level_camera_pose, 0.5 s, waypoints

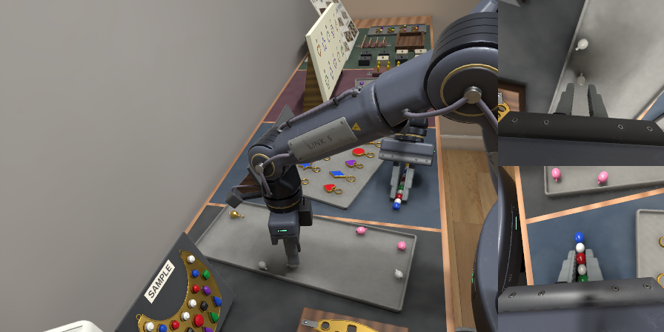R 265 584 732, -27 82 -51, -88 0 47, 15. L 9 554 554, 6 100 -1, 17 0 99, 22. Base. Camera 1440, -7 53 84, 99 14 0
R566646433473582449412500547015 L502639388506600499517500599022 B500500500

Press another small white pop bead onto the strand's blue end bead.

R566646433473582450412500547000 L502645388
